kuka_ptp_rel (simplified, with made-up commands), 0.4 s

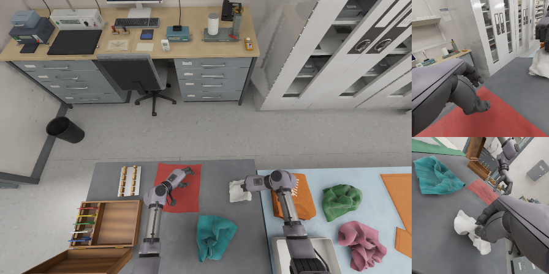R joints -8 14 92 58 -85 -94, 310 -226 887, 1 13 -99, 1 99 13, 0, tips 15 42 123, 21 55 125, 5 53 125, -12 43 56, -28 40 51. L joints -13 -4 92 54 -48 -51, 373 82 890, 8 -47 -88, -86 42 -30, 43, tips 15 -18 124, 23 -76 125, 5 -76 125, -11 -40 66, -27 -37 59. Torso joints 687. Base. Camera 220 -2 1777, 41 -1 -91, -3 -100 0

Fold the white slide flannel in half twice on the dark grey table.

R: PTP_REL {A1 -1.93, A2 -5.77, A3 12.43, A4 -19.89, A5 -7.71, A6 7.72}
L: GRIP(43.1)
